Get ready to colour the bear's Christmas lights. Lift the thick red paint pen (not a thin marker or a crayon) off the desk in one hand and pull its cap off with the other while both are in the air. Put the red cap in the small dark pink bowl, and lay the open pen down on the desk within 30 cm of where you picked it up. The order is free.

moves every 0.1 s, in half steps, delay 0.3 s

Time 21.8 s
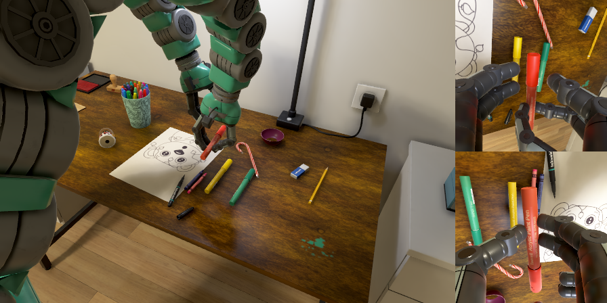C538 R488617411477597508410476535008t500488643i512513646m488513645e478510363 L492614429540590484584457467024t500523644i512482645m488482645e423507417

L504512500i500499500m500499500
L502506501
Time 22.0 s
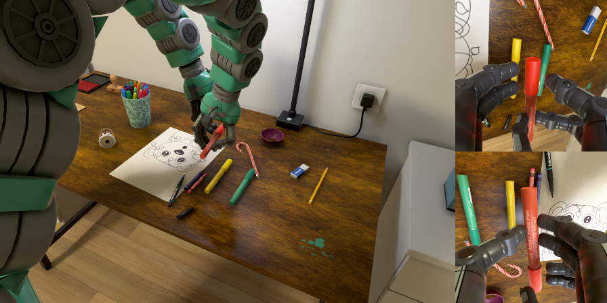C538 R488617411477597508410476535008t500488643i512513646m488513645e478510363 L493617428540590484584457467030t500524646i512477647m488477647e425510417

hold
hold
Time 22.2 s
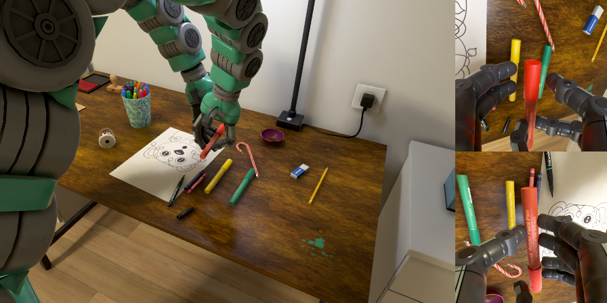C538 R488617411477597508410476536008t500488643i512513646m488513645e478510363 L494618428540590484584457467031t500524646i512477647m488477647e426511417

L498498499t500496500i500503500m500503500
L497494501t500494500i500505500m500505500
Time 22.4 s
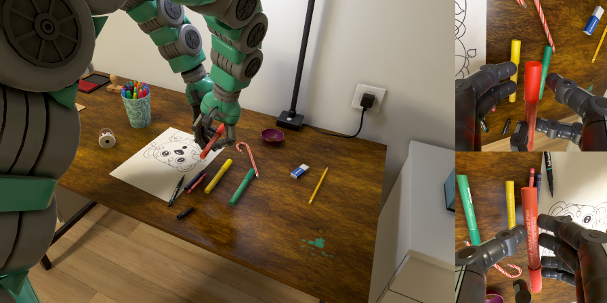C538 R488617411477597508410476536008t500488643i512513646m488513645e478510363 L494618429541590484584457467031t500524646i512477647m488477647e426511418

Li500505500m500505500
Lt500494500i500505500m500505500
R498500499 L501500503t500494500i500505500m500505500
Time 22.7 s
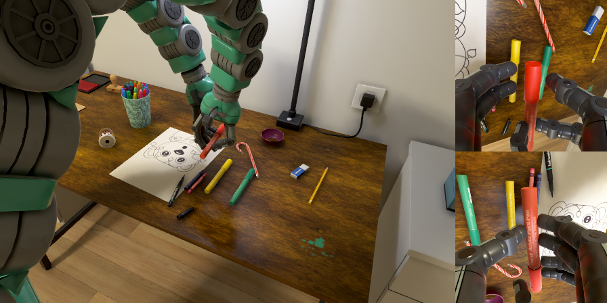C538 R488617411477597508410476536008t500488643i512513646m488513645e478510363 L494617428541590484584457467028t500523646i512478647m488478647e425510417

R497500497 L503500508t500494500i500505500m500505500
R497500492 L506500513t500500499i500505500m500505500
